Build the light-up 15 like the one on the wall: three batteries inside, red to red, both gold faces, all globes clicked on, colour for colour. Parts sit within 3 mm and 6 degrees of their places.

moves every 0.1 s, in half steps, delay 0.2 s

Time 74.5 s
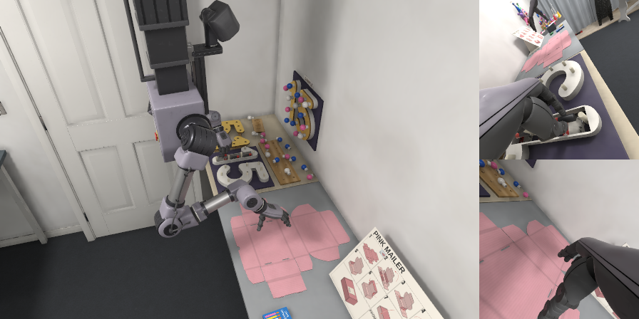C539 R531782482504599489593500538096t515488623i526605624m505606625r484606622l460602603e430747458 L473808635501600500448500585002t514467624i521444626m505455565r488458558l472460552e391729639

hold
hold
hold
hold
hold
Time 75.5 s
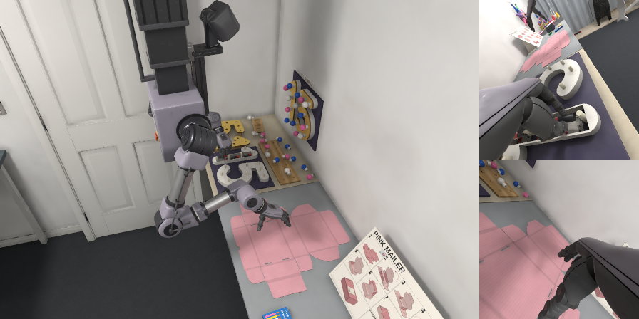C539 R531782482504599489593500538096t515488623i526605624m505606625r484606622l460602603e430747458 L473809635503600501447501585002t514467624i521444626m505455565r488458558l472460552e390729638

L500514498
L500516498
L502516500
L500512500
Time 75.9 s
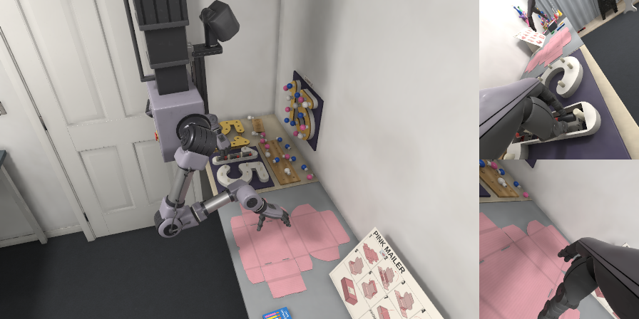C539 R530782482504599489593500538096t515488623i526605624m505606625r484606622l460602603e430747458 L473812635509600502446504584002t514467624i521444626m505455565r488458558l472460552e388728637

L500508500
L500504500
hold
hold
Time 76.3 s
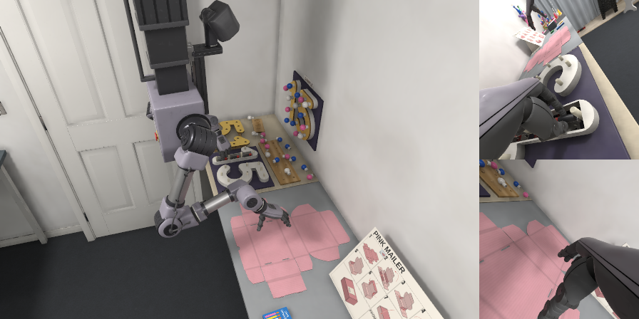C539 R531782482504599489593500538096t515488623i526605624m505606625r484606622l460602603e430747458 L474814635509600502446504584002t514467624i521444626m505455565r488458558l472460552e389731635

Lt501494498i499505498
Lt501498499i500502499
Lt500501500i500499500
hold
Lt500501500i500498500
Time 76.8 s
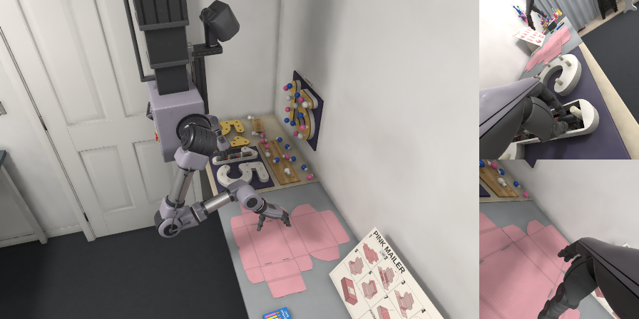C539 R531782482504599489593500538096t515488623i526605624m505606625r484606622l460602603e430747458 L474814635510600502446504584002t514467624i521444626m505455565r488458558l472460552e389731635

Lt500502500
Lt500504500i500495500
Lt500505500
Lt500506501i501494501
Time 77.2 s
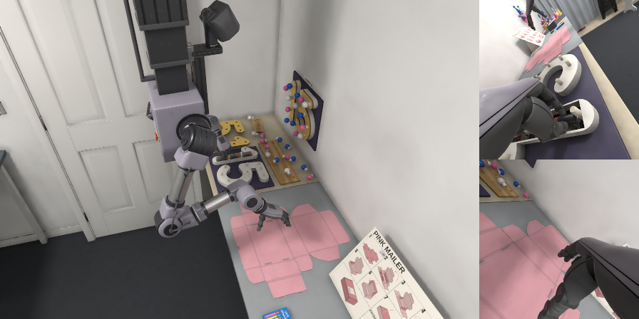C539 R531782482504599489593500538096t515488623i526605624m505606625r484606622l460602603e430747458 L474814635509600502446504584002t514467624i521444625m505455565r488458558l472460552e389731635

Lt500507501i501493502
Li501492502
L500498500t500508501i501491502
L500492500t499509501
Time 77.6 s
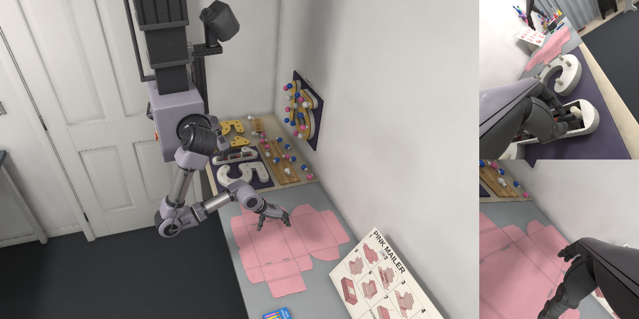C539 R531782482504599489593500538096t515488623i526605624m505606625r484606622l460602603e430747458 L474814635510600502446504584003t515468624i521444625m505455565r488458558l472460552e389731635

L500480500500496500500i501490502
L500472500500490500500t498508501
L500470500498478502500
L500476500499468504500t500496500i500501499m500501509r500502508l501502507
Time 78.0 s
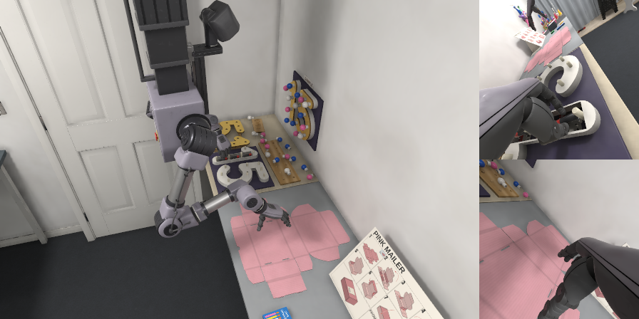C539 R531782482504599489593500538096t515488623i526605624m505606625r484606622l460602603e430747458 L474811635509600502444504583012t515473624i522438626m505455565r488458558l472460552e387727638

L500480500497464505500t501493499i499508498
L498482502496462503500t502489498i499512497m500501505r500501504l500501504
L500482502498462502500t501497500i500502500m500500503r500500502l500500502
L500482502498462502500t500501500i500499500
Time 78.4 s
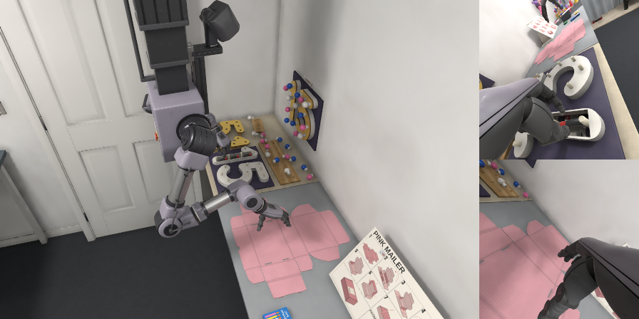C539 R531782482504599489593500538096t515488623i526605624m505606625r484606622l460602603e430747458 L473806635506600502427503569008t515471624i522439625m505457573r489460565l473462558e383721641

L500482500496462503500t500498500i500501500m500499500r500499500l500501500
L498482502497462505500t500500501i500498500m500500501r500500501l500500501
L499482504499462504500t500499500i500501500m500500499
L500482502499462504500i500497501m500500501
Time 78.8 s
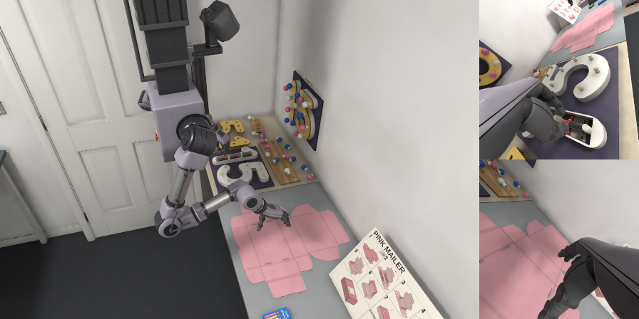C539 R531782482504599489593500538096t515488623i526605624m505606625r484606622l460602603e430747458 L473802636503600501412502547004t515468624i521442625m505456574r489460565l473463559e379718640

L500484502498470502500
L501488504498478502500
L499494504498486500500
L498500502500492500500
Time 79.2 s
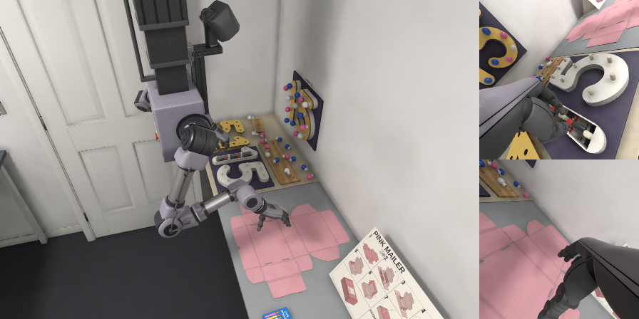C539 R531782482504599489593500538096t515488623i526605624m505606625r484606622l460602603e430747458 L473799636501600500403501525005t515468624i522439626m505456574r489460566l473462560e376717637

hold
hold
hold
Lt500500501i500499500
